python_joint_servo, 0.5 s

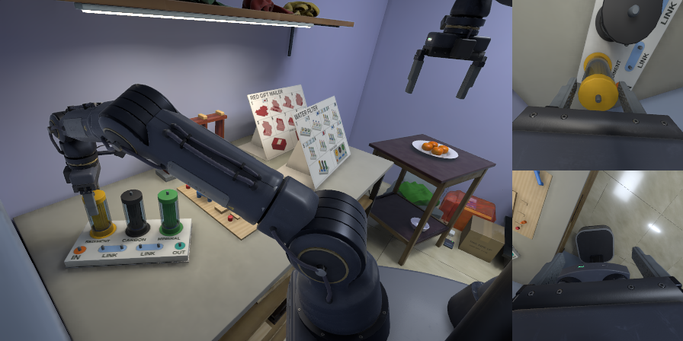R joints -40 26 -10 62 -13 103 29, 441 -63 486, 0 0 -100, 0 -100 0, 110. L joints 76 49 24 43 -28 73 -121, 275 767 129, 0 -1 -100, -89 -47 0, 66. Torso joints 573. Base. Camera -250 300 603, 86 6 -50, 12 -99 8
right.servo_j([-0.702, 0.457, -0.169, 1.080, -0.229, 1.791, 0.514])
right.gripper.move(0.110)
left.servo_j([1.334, 0.859, 0.411, 0.750, -0.482, 1.276, -2.119])
left.gripper.move(0.066)
torso.move(0.573)
base.move(0.000, 0.000, 0.000)

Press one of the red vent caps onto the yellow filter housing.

right.servo_j([-0.702, 0.455, -0.169, 1.082, -0.229, 1.790, 0.513])
left.servo_j([1.329, 0.823, 0.417, 0.738, -0.476, 1.322, -2.141])
